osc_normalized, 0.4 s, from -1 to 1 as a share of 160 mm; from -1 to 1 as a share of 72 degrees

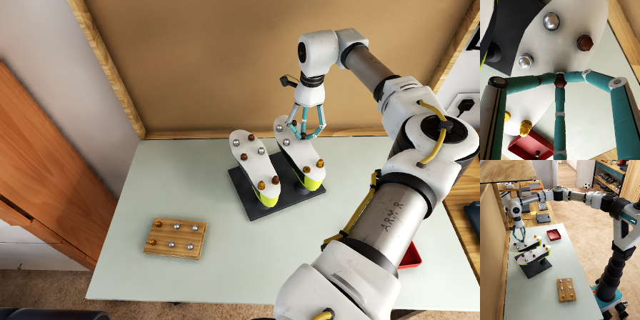R 609 -477 183, 0 0 -100, 18 -98 0, 13, tips 0 -13 199, 12 6 199, -11 6 199. Camera 39 -208 852, 61 -6 -79, -19 -98 -7

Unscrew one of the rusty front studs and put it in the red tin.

[-0.003, -0.001, 0.001, 0.001, 0.000, 0.611, 1.00, 0.000, -0.008, 0.005, 0.006, 0.011, 0.006, -0.022, 0.007, 0.011]
